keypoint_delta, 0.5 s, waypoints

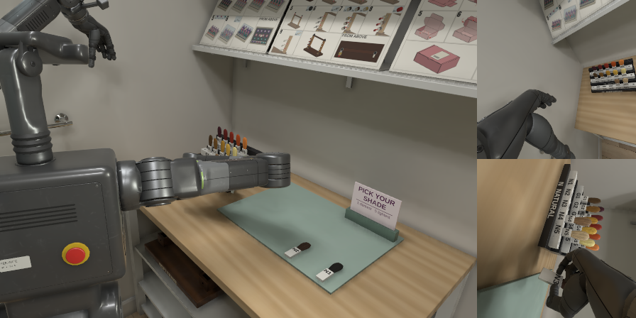R 10 578 1117, 83 56 2, -4 1 100, 10, tips 18 29 107, 18 63 108, 7 45 63, -10 42 56, -22 41 51. L -422 142 1094, 1 100 8, -20 8 -98, 96, tips 15 12 123, 21 -106 124, 4 -106 125, -13 -107 122, -28 -104 102. Base. Camera 650, 1 39 92, 100 -3 0

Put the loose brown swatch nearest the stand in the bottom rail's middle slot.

R464523473503439633483439606t500506497i501492497m500500500r500500500l500500500 B500500500
